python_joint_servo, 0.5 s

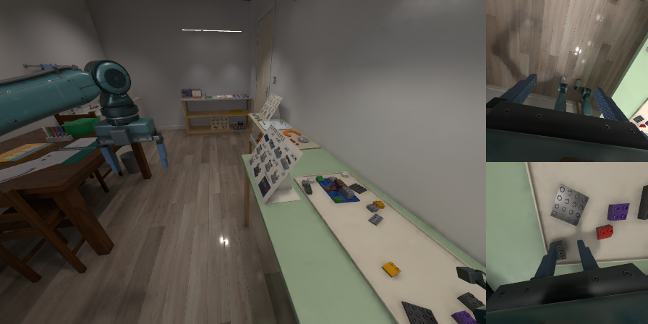R joints 80 135 -112 131 -105 63 -8, 115 -489 77, 1 0 -100, 12 -99 0, 40. L joints 108 31 -90 74 103 -103 44, 533 184 345, 0 0 -100, 0 -100 0, 110. Torso joints 401. Base. Camera 118 -17 573, 85 -16 -51, -19 -98 0
right.servo_j([1.399, 2.348, -1.959, 2.288, -1.833, 1.103, -0.137])
right.gripper.move(0.040)
left.servo_j([1.885, 0.548, -1.571, 1.298, 1.789, -1.799, 0.775])
left.gripper.move(0.110)
torso.move(0.401)
base.move(0.000, 0.000, 0.000)

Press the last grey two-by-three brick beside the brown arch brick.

right.servo_j([1.246, 2.386, -2.070, 2.356, -1.959, 0.901, -0.101])
left.servo_j([1.888, 0.548, -1.570, 1.296, 1.791, -1.802, 0.774])
torso.move(0.399)
